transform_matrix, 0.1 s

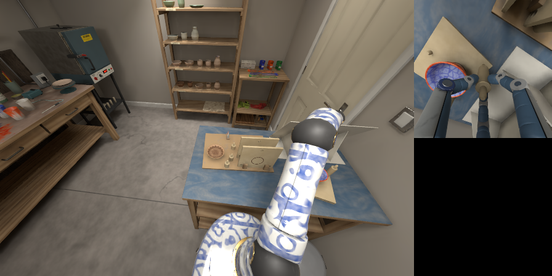R 539 -300 116, 0 -1 -100, 100 0 0, 22, tips 0 -17 146, 16 9 146, -18 11 146. Base. Camera 21 161 720, 70 9 -71, 12 -99 0
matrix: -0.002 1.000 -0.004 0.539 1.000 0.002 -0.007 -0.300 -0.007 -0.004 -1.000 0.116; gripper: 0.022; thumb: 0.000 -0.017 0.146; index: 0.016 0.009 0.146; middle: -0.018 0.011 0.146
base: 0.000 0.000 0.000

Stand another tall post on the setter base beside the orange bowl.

matrix: -0.002 1.000 -0.003 0.538 1.000 0.002 -0.012 -0.300 -0.012 -0.003 -1.000 0.114; gripper: 0.007; thumb: 0.000 -0.002 0.138; index: -0.002 0.000 0.136; middle: 0.003 -0.001 0.134
